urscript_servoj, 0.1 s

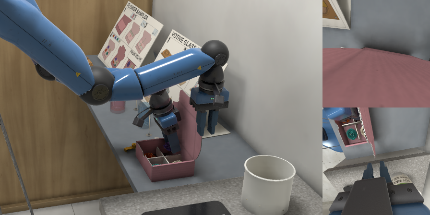R joints -8 38 70 3 -107 -89, 639 -125 186, 0 5 -100, 99 14 0, 22. L joints -22 20 73 -9 -77 31, 590 46 50, 30 4 -95, 14 -99 0, 46. Torso joints 800. Base. Camera 220 -1407 848, 20 89 -41, 98 -20 5
servoj([-0.1405, 0.6581, 1.2146, 0.0546, -1.8688, -1.5539]) # right
rq_move(196) # right
servoj([-0.3855, 0.3454, 1.2706, -0.1571, -1.3459, 0.5417]) # left
rq_move(130) # left
set_torso([0.800])
set_base([0.000, 0.000, 0.0000])

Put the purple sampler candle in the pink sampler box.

servoj([-0.1405, 0.6584, 1.2136, 0.0546, -1.8685, -1.5539]) # right
servoj([-0.3921, 0.3522, 1.2398, -0.1596, -1.3227, 0.5521]) # left
rq_move(139) # left
set_base([0.000, 0.000, -0.0003])
